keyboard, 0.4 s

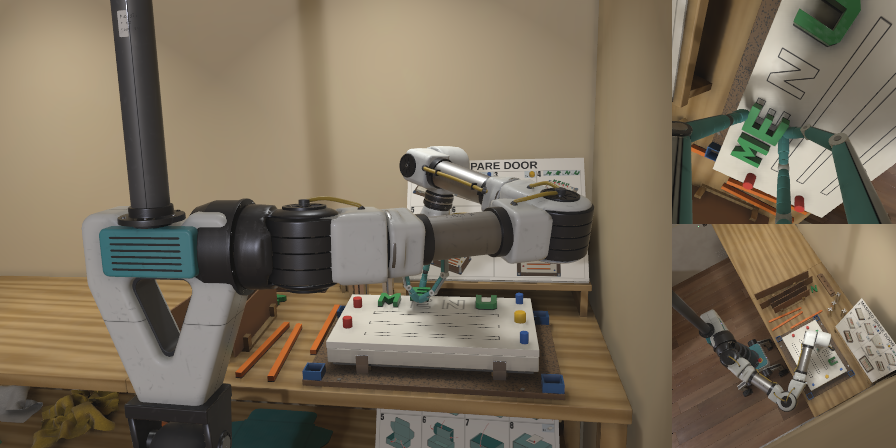R 149 506 1313, -21 98 5, -24 0 -97, 32, tips 0 -59 199, 4 1 200, -4 1 200. Base. Camera 609, -2 25 97, 100 6 0

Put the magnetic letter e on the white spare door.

> z9
